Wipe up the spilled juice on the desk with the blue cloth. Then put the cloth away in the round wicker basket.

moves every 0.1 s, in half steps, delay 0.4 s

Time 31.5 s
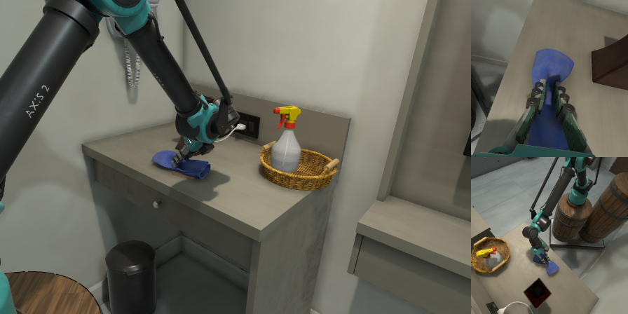C522 R465604497448574542562499578015

R571500509
R564500534
R546500557
R523498570
R491500571
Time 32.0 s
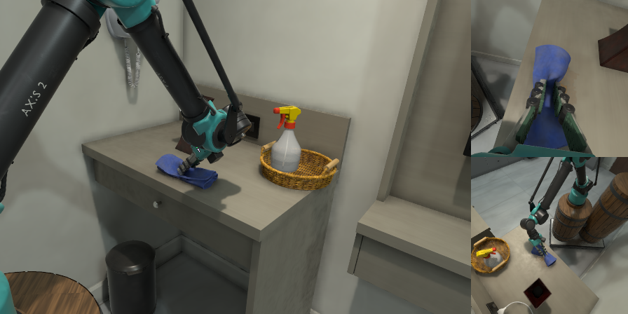C522 R475605485448574542562500578015

R464500561
R441498538
R430498512
R430498481
R440500454
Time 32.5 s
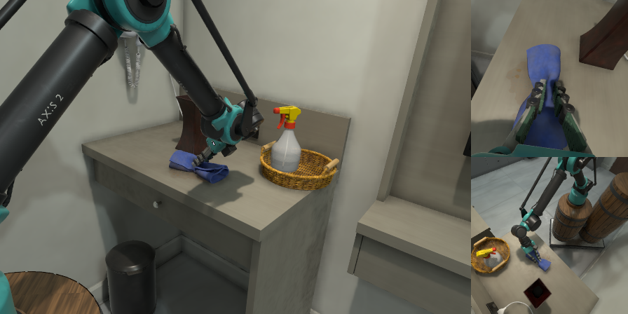C522 R481605500448575541562500579015

R462498436
R487498428
R520500432
R545500447
R564500474
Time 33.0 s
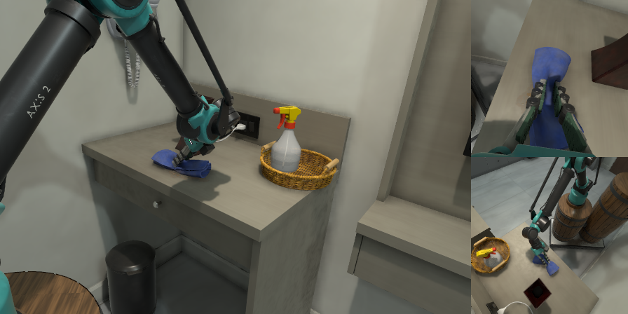C522 R465605497448574542562499578015

R571500502
R565500531
R552500555
R525500569
R499500573
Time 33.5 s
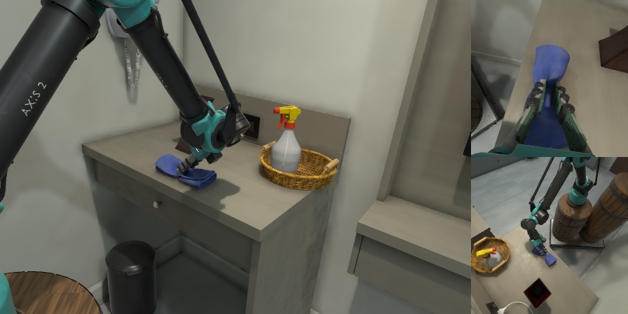C522 R472605485448574542562499578015

R467500562
R444500543
R430500516
R427500488
R439498457
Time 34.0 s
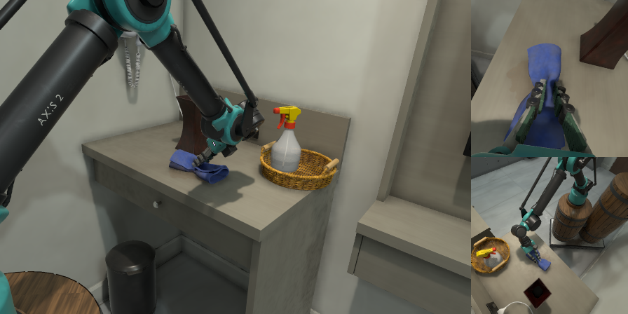C522 R482605500448575541562500579015

R460498437
R491500431
R521500434
R548500455
R566500482
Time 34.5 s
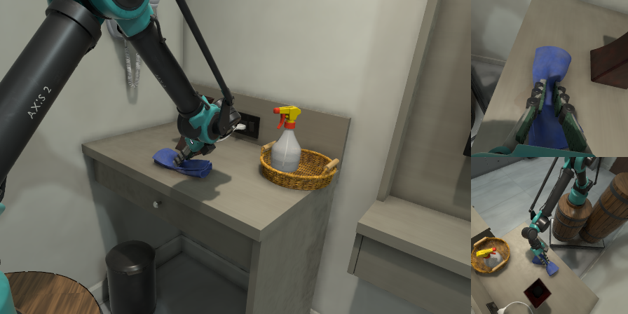C522 R466605498448574542562499578015

R564500518
R553500545
R521500562
R489500563
R456500540
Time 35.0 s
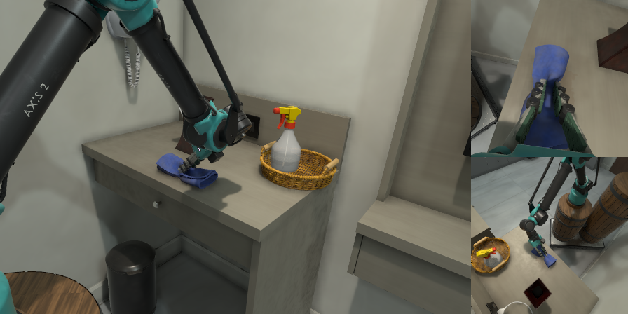C522 R475605487447574542562500578015

R440500508
R449498477
R469500463
R485500472
hold
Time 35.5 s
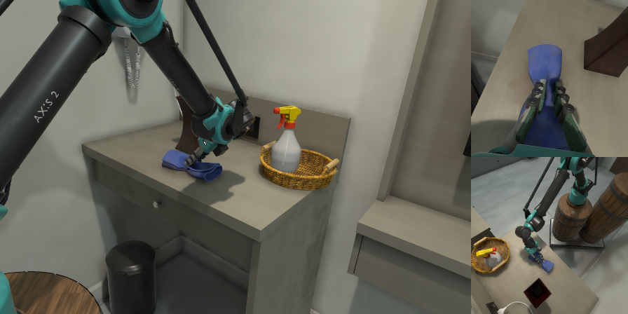C522 R474605499448575541562500578015

hold
R499500498
hold
hold
R502472496498506501500
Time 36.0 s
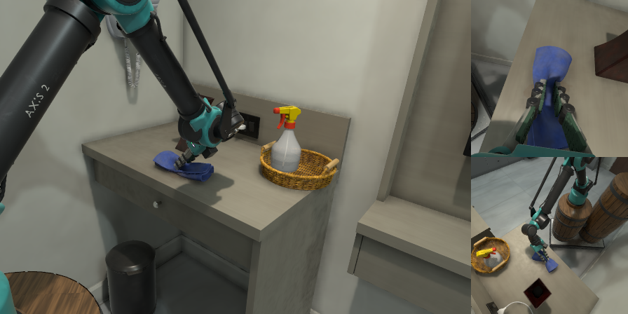C522 R468605494448574542562499578014

R505444492498514501500
R518422483500522500500
R533412473500528500500
R546416461500534500500
R556430450500536500500
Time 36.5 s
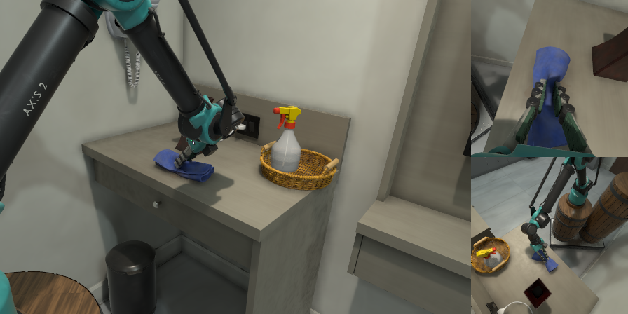C522 R469601494449574543565500576015

R566448442502538499500
R567460441499538498500
R569470445499538498500
R574476449499538498500
R579476457500540500500
